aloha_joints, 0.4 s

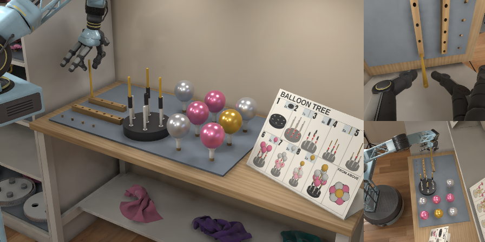R joints -2 62 44 81 -36 54 -130, 732 400 192, -10 14 -99, -99 -1 10, 33, tips 0 -29 175, 30 125 157, 0 27 178, -30 125 157. Torso joints 611. Camera -535 -1323 910, 67 61 -43, 68 -74 0
[-0.028, 1.089, 0.772, 1.405, -0.633, 0.937, -2.268, 0.22, 0.000, -0.029, 0.175, 0.030, 0.125, 0.157, 0.000, 0.027, 0.178, -0.030, 0.125, 0.157, 0.611]

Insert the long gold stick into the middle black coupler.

[-0.040, 1.129, 0.750, 1.400, -0.651, 0.900, -2.265, 0.13, 0.000, -0.024, 0.175, 0.030, 0.124, 0.157, 0.000, 0.020, 0.178, -0.030, 0.125, 0.157, 0.611]
